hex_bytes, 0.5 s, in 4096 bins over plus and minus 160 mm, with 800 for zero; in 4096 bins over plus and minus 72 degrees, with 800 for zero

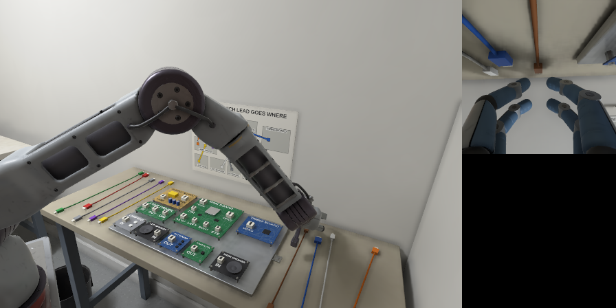R 263 482 711, 40 58 71, -87 0 50, 22, tips 18 -20 147, 18 19 146, -18 19 147, -18 -19 147. Base. Camera 531, 1 35 94, 100 -3 0

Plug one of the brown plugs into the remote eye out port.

8B97F987C7F48007F8D04800800800800800800800800800800800800800800800
